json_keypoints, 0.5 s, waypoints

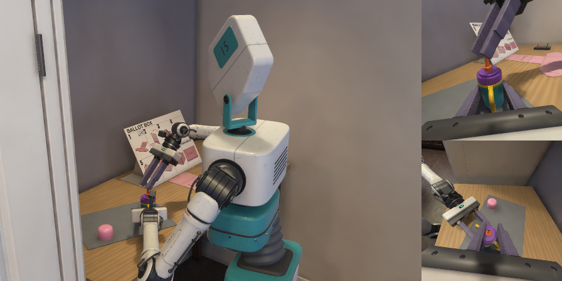R 487 -141 156, 28 62 -73, 92 -40 1, 32. L 482 -143 55, 49 -82 -30, -86 -52 0, 58. Base. Camera -332 1264 913, 34 -88 -33, -93 -37 2
{"right": {"points": [453.2, -215.6, 243.7, 463.4, -130.5, 155.8, 511.2, -151.5, 156.5]}, "left": {"points": [422.3, -45.3, 91.3, 448.4, -163.2, 55.0, 514.7, -123.1, 54.9]}, "base": [0.0, 0.0, 0.000]}

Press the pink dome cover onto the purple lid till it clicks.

{"right": {"points": [552.2, -125.4, 198.5, 506.1, -50.3, 105.9, 594.3, -47.0, 106.7]}, "left": {"points": [422.7, -45.9, 91.0, 453.2, -161.1, 54.1, 511.2, -125.7, 54.3]}, "base": [-0.1, 0.0, 0.000]}
